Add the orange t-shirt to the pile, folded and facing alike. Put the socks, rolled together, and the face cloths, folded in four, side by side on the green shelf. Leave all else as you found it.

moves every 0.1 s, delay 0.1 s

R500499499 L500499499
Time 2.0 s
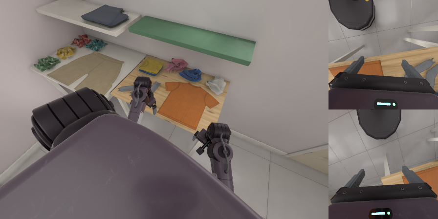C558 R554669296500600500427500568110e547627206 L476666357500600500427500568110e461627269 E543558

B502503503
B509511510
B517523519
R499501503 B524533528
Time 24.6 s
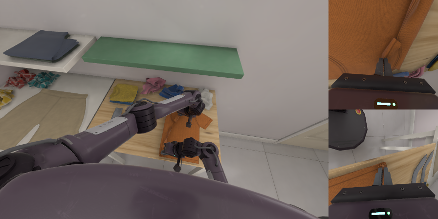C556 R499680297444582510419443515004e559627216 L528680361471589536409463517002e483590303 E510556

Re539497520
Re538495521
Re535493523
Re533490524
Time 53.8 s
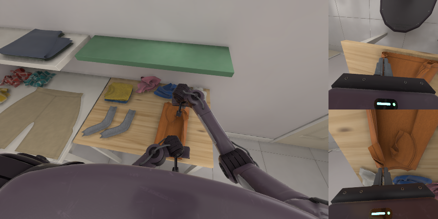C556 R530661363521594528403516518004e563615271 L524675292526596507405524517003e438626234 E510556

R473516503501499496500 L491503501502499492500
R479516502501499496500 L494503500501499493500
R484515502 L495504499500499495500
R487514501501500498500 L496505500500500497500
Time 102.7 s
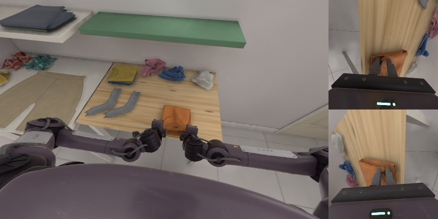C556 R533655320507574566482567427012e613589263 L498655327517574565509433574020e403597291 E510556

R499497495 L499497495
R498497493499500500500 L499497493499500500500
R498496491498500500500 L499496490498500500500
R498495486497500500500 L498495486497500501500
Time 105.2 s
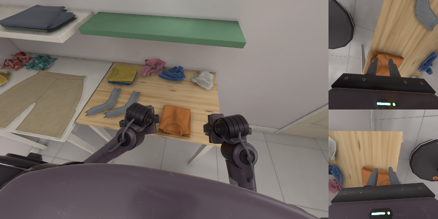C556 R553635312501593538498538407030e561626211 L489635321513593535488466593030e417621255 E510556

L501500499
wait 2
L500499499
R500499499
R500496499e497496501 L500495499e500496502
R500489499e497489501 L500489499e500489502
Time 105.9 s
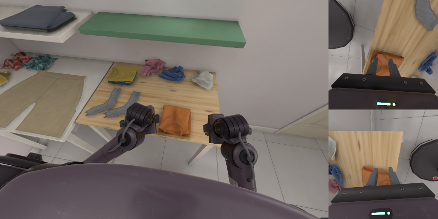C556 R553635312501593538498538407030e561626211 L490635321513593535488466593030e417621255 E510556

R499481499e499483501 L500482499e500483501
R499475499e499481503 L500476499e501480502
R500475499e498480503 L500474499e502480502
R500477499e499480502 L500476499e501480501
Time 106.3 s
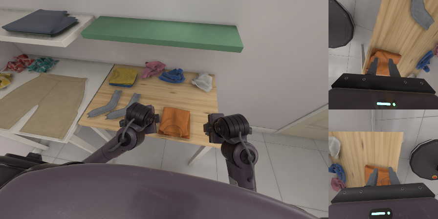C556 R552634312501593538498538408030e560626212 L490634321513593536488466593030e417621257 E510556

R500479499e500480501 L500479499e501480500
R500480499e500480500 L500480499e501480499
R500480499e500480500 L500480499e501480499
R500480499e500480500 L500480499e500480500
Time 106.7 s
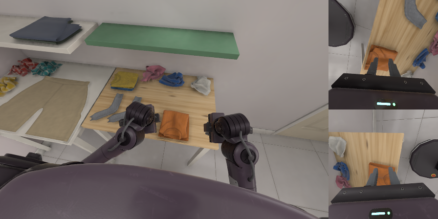C556 R552634312501593538498538408030e560626212 L490634321513593536488466593030e417621257 E510556

R500482499e500480499 L500482499e500480499
R500487499e501480497 L500487499e500481496
Re501489498
hold
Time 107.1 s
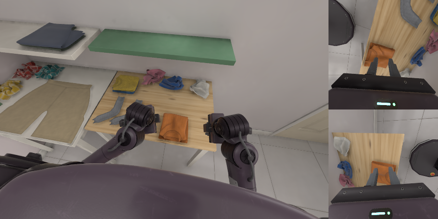C556 R553635312501593538498538408030e560626211 L490635321513593535488466593030e417621256 E510556

hold
hold
hold
E498500
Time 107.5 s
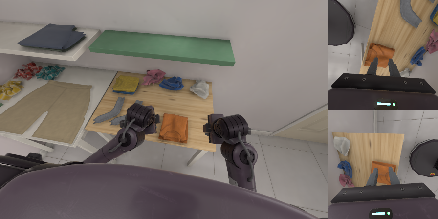C556 R553636312501593538498538407030e560626211 L490636321513593535488466593030e417621256 E510556

E483500
E457501
E425502
L500499499 E394503
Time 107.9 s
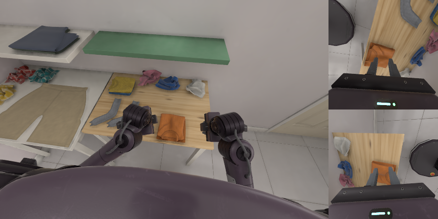C556 R547635316499593538504538408030e562626215 L484636320510593536482466592030e416621250 E506556

E369504
E354504
E349504
R501499499 E355504
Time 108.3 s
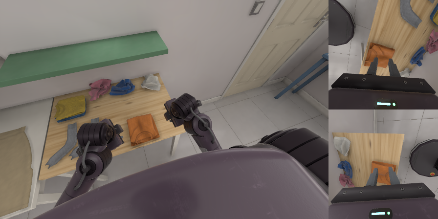C557 R501635328480593532549538422030e564625248 L444635300491593537439466571030e420621206 E476557

E371503
E397503
E429502
hold
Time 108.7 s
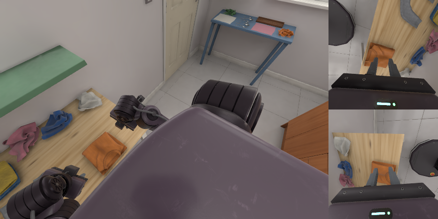C558 R450635312465593516584538462030e546625280 L417635257472593525409466525030e449621165 E443558

hold
hold
hold
hold
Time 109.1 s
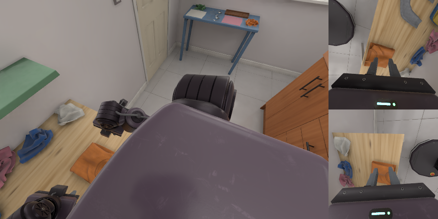C558 R440635305464593511589538474030e540625286 L415635246469593522407466513030e459621159 E435558

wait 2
E506500
E525500
E555500
E588500
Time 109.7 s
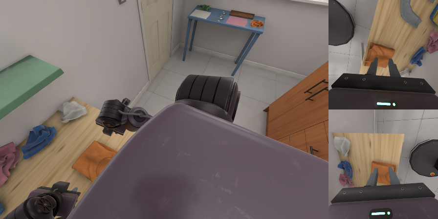C558 R444635308464593513587538469030e542625284 L416635251470593523408466518030e455621162 E438558

E617500
E636500
E643500
E638500
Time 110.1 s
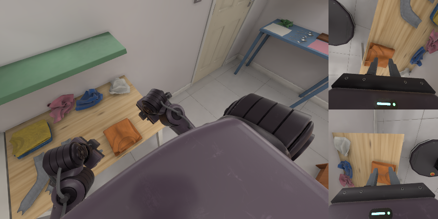C558 R486635327475593529561538430030e561625258 L434635291485593535428466561030e425621193 E467558

E621500
E593500
E558500
hold
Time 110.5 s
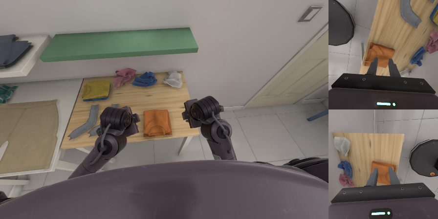C558 R533635323492593537520538410030e564625226 L469635317504593538467466588030e414621236 E496558

hold
hold
hold
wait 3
B500497503
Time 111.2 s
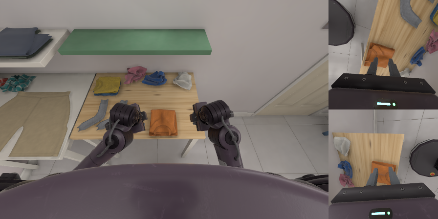C558 R538635320494593538514538408030e564625222 L475635318506593537472466590030e415621241 E500558

B499492509
B498485516
B497478524
B497471531
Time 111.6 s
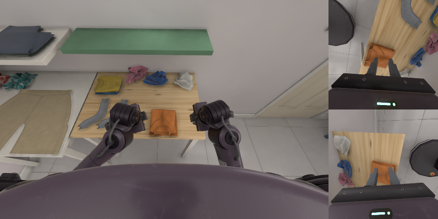C558 R539635320495593537514538408030e565625222 L475635318507593537472466590030e416621241 E500558

B496466537
B496460543
B496455549
B496450555
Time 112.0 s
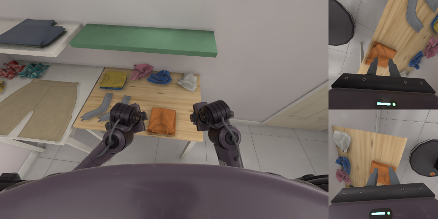C558 R539635320495593538514538409030e564625222 L475635319507593537472466590030e415621242 E500558

B495446560
B495442564
B495439566
B495436569
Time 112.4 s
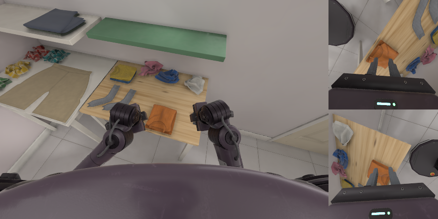C558 R539635321495593538514538409030e564625223 L475635319507593537472466590030e415621242 E500558

B495434572
B495433573
B495433573
B495433573
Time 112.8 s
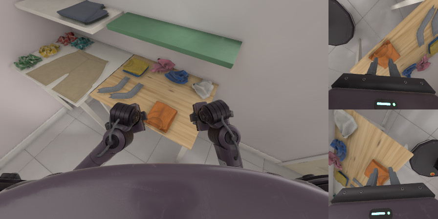C558 R538635321495593538514538409030e564625223 L475635319507593537472466590030e415621242 E500558

B495434572
B495435570
B496438568
B496440566
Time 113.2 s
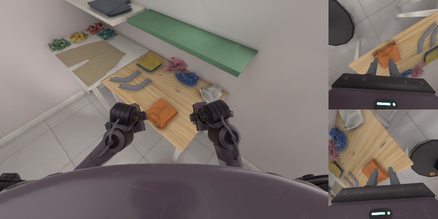C558 R538635321494593538514538409030e563625223 L475635319506593537472466590030e415621242 E500558

B495444561
B495448557
B496453552
B496458546
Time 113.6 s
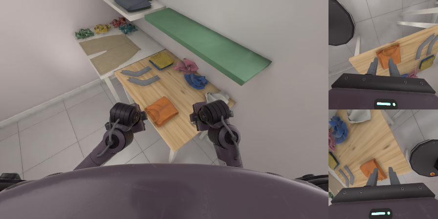C558 R538635321494593537514538408030e563625223 L475635319506593537472466590030e414621242 E500558

B496464540
B496469534
B497475527
B498482519
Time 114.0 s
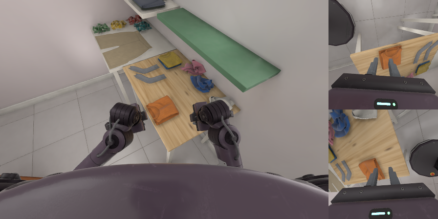C558 R538635321494593537514538408030e563625223 L474635319506593537472466590030e414621241 E500558

B499489512
hold
hold
hold
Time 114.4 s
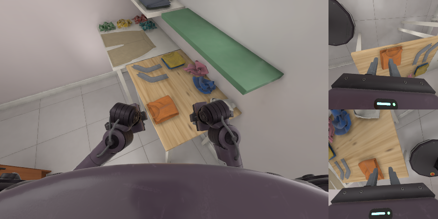C558 R538635321494593538514538408030e563625223 L474635319506593537472466590030e414621241 E500558

hold
hold
hold
R498505505499499500532 L504505503499499500532
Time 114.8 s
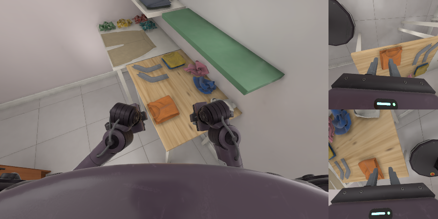C558 R538635320495593538514538409030e564625222 L475635318506593537472466590030e415621241 E500558

R495511511498497500500 L506511507498498500500
R492516516497496500500 L508516511497498501500
R491518518497496500500 L510518513497498501500
R491520520496495500500 L512520514497497500500
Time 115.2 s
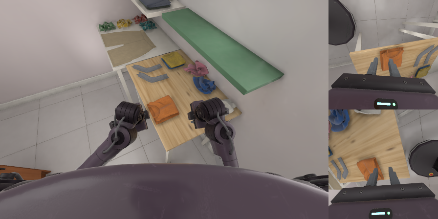C558 R536639325493594534517535408030e560626227 L477640322505594535471468590035e418622244 E500558

R490522522496494500500 L513522514496497500500
R489524523496494499500 L514523516496497501500
R489524524496494499500 L514524517496497501500
R489524525496494500500 L514524517496497501500
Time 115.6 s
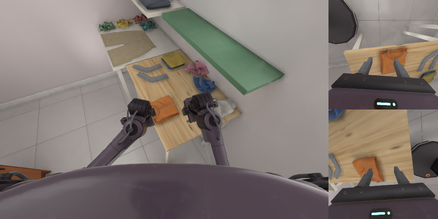C558 R532650335491596527525529408062e555627236 L483650329503596529467474590062e428625248 E500558

R489524524496494500500 L514524517496497501500
R489524523496494500500 L513523516496496500500
R489523523496494500500 L512522515496496500500
R490520521496495500500 L511521514497497501500
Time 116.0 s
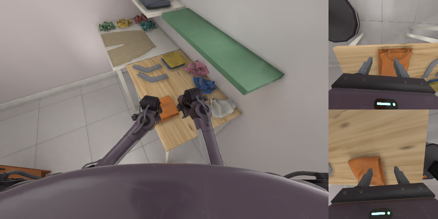C558 R527661346489597520534522409062e550626248 L489661336500597522462479590062e438625253 E500558

R491518518497496499500 L511518513497498501500
R493515515498496499500 L509515510498498500500
R494512512498497500500 L507512508498498500500
R496506506 L504507504
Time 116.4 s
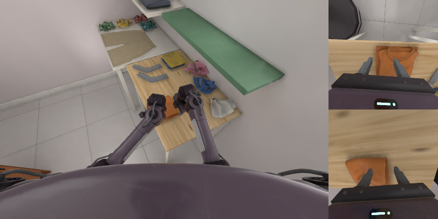C558 R523670354489599513541517410062e548624259 L493669342498598517459484590062e447625258 E500558

R499501501500499500500
hold
hold
hold
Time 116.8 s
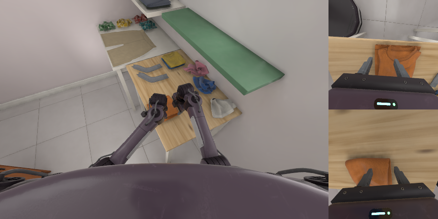C558 R522671356489599512542516411062e547623261 L494671343498599516458485589062e449624259 E500558

hold
L499499499
L498499499
hold
hold
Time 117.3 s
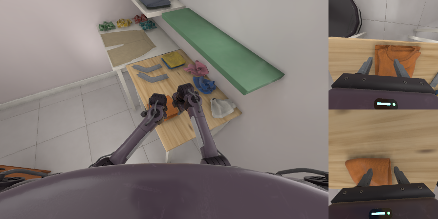C558 R522671357489599512542516411062e547623261 L494671343498599516458485589062e449624259 E500558

hold
R499503498500500500484 L500502499501500500484
R499506498 L500506499
R499509499501500501500 L500509498
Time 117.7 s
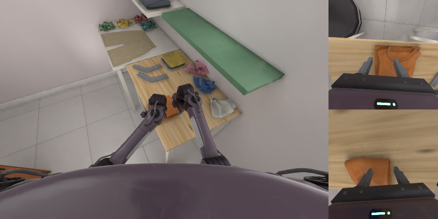C558 R522672356489599512542516411062e548623261 L494672343498599517458484589062e449624258 E500558

R499510499 L501510498501500501500
R499511498 L500511498
R499512498501501500500 L499512499501500500500
R499512498 L500512498502500500500
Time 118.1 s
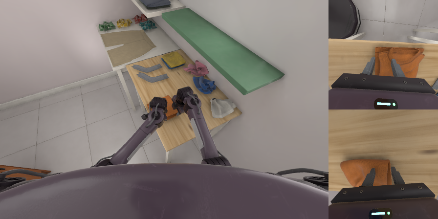C558 R521677356488598513542517411046e548623261 L494677343497598518458483589046e449625257 E500558

R499511498501500501500 L501511498
R499509499 L500509499
R500507499501500500500 L500507499
R500504499 L500504499501500500500
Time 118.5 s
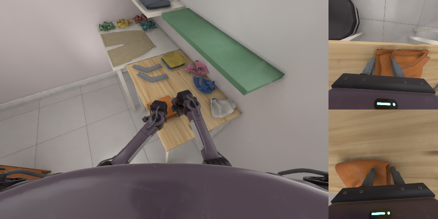C558 R521682356487598514541519411046e549624260 L494682343497598519458481589046e450625256 E500558

hold
hold
hold
hold
R500500499 L500501500
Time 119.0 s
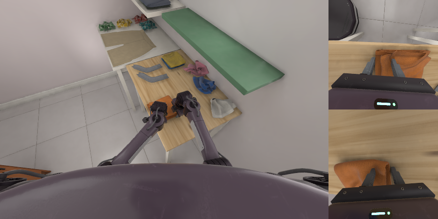C558 R521683356487598515541519411046e549624260 L494683343497598520458481589046e450625255 E500558

R500501499 L500502500
L500503500
R499500499 L499503500
R499501500 L499504500
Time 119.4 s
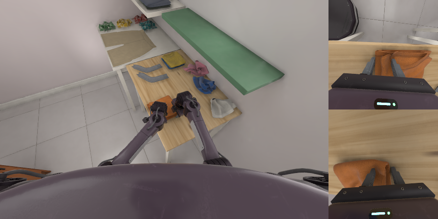C558 R521683356487598515541519411046e549624260 L494684343497598520458481589046e451625256 E500558

R500502500
hold
hold
R500501500500500500495 L499504500500500501495
hold
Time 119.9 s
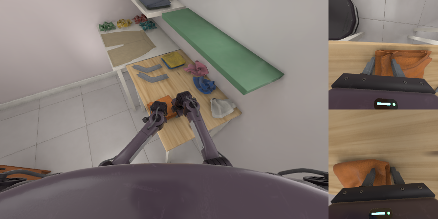C558 R521684357487598515541519411046e549624261 L494684344497598519458481589046e452625256 E500558

R500502500 L499503499
hold
R500502500500500500495 L499503500501500500495
hold
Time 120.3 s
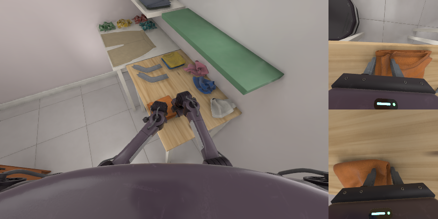C558 R521684357487598515541519411042e549624261 L494684344497598519458481589041e451625257 E500558

R500501499500500500495 L499503500501500500495
hold
R500502498 L499502500
hold
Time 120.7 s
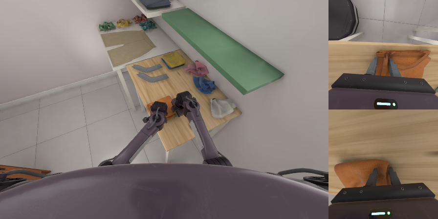C558 R521684357487598515541519411032e549623261 L494684344497598520458481589032e451625256 E500558

R500502498500500500495 L499502500500500500495
R500503498
R501503498
L499502498
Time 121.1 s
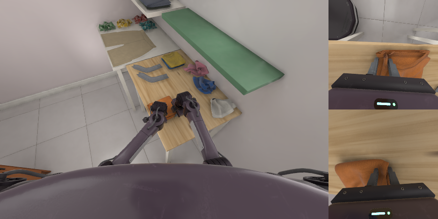C558 R521684357487598516541520411028e549624261 L494684344497598520458481589027e451625256 E500558

R501503498499500500494 L499503499500500500495
hold
R500504498
hold
R501504497499500499495 L499504498499500501495
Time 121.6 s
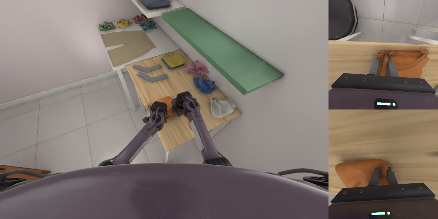C558 R521684357486598516541520411023e549624261 L494684344497598521458480589023e451625256 E500558

hold
R501504497499500500494 L500503498499500500493
hold
R501504497499500499494 L499503497499500500495
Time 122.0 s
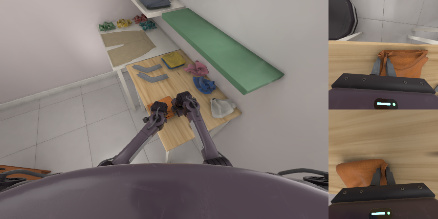C558 R521684357486598516541520411015e550624261 L494684345496598521458480588014e451625257 E500558

hold
R501504497498500499495 L500503498499500500494
hold
R501504497499500500500 L499504498499500500495
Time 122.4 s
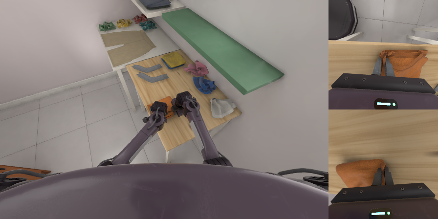C558 R520684357487598516541520411008e550624261 L494684345497598521458480588010e451625256 E500558

L499503498499501500495
R502504497 L499503497499501500495
L499504498
hold
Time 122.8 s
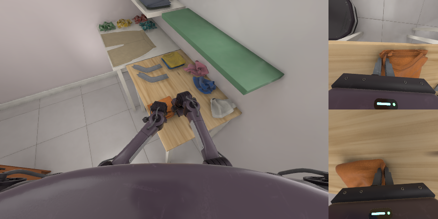C558 R521684357486598516541520411008e549624261 L494684344497598521459480589009e451625256 E500558

hold
R501504497
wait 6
R501503497
hold
R501504497
L499505498
hold
L499504497
R501504498
hold
hold
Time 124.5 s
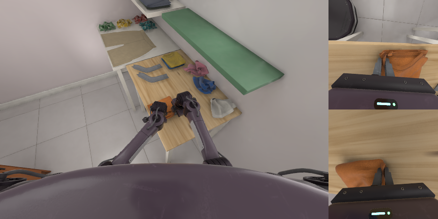C558 R521684357486598516541520411008e549624261 L494684345497598521458480589009e451625256 E500558

hold
hold
hold
L499505498
hold
hold
L499504498
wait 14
L499505498
hold
L499504497
hold
L499505498
R501503497
hold
R501504498
